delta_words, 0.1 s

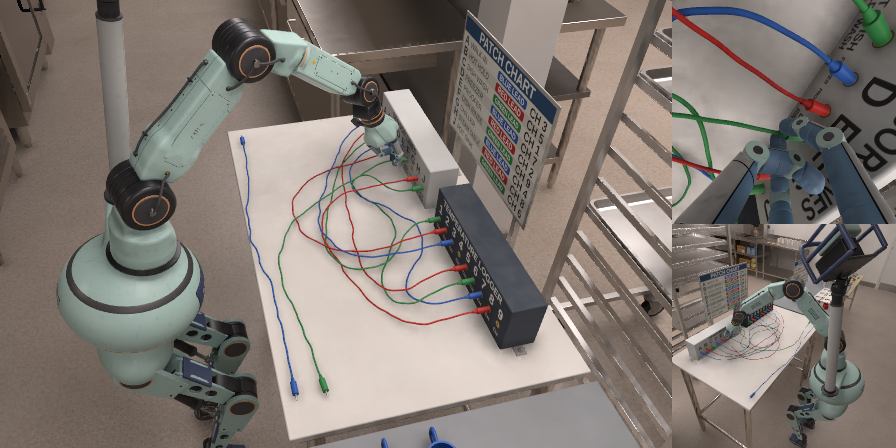R 162 980 1302, 41 91 10, 88 -42 22, 14, tips 0 27 101, 9 -2 145, -8 -3 146. Base. Camera 1037, 0 68 73, 100 0 0

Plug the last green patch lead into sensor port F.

R right 8 up 2 away 2 tipaway 0 close 1t500500499i496511502m502512502 B500500500
